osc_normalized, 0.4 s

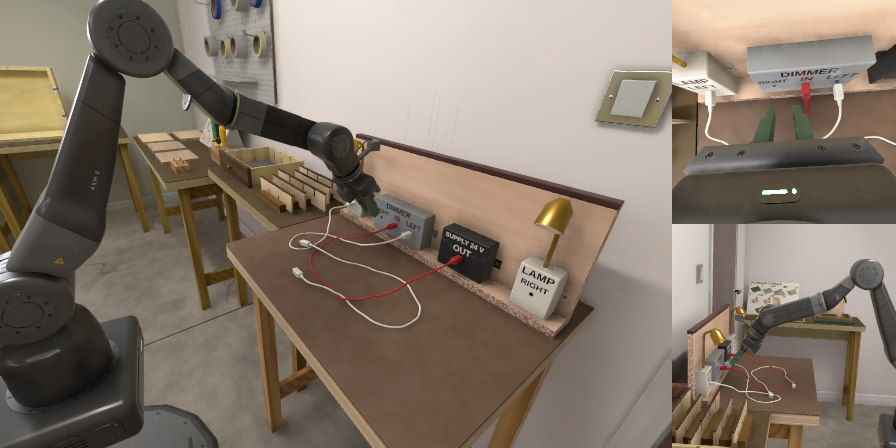R 739 20 101, 57 7 -82, 13 -99 0, 25. Base. Camera 296 -590 425, 44 78 -44, 88 -48 3

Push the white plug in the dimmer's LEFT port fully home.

[0.101, -0.415, -0.035, 0.000, 0.000, 0.000, 0.55, 0.000, 0.000, 0.000]
